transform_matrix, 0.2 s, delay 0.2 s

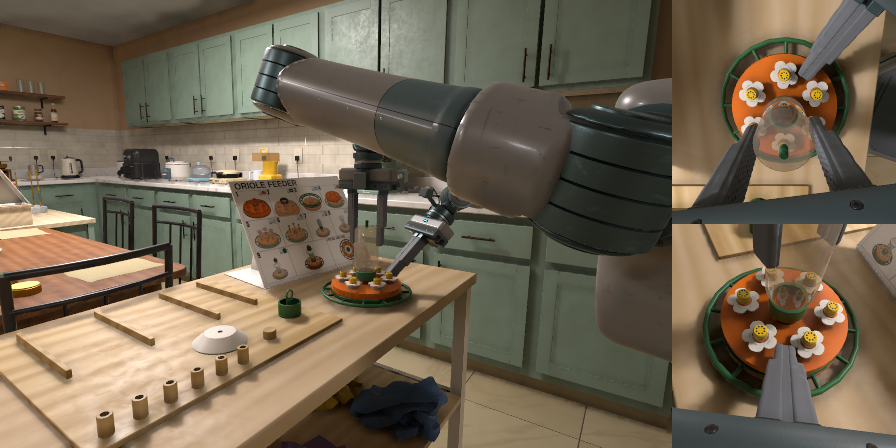R 640 -31 869, 15 70 -70, 98 -20 1, 0. L 652 43 959, 1 0 -100, -88 -47 -1, 57. Base. Camera -90 626 1154, 82 -55 -17, -56 -83 0
right matrix: 0.136 0.980 0.147 0.640 0.684 -0.200 0.701 -0.031 0.716 0.006 -0.698 0.869; gripper: 0.000
left matrix: 0.469 -0.883 0.006 0.652 -0.883 -0.469 0.003 0.043 0.000 -0.006 -1.000 0.959; gripper: 0.057
base: 0.000 0.000 0.000

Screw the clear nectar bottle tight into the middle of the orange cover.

right matrix: 0.140 0.980 0.142 0.639 0.692 -0.200 0.694 -0.031 0.708 0.001 -0.706 0.863
left matrix: -0.498 -0.867 0.004 0.652 -0.867 0.498 -0.002 0.042 0.000 -0.004 -1.000 0.957; gripper: 0.053
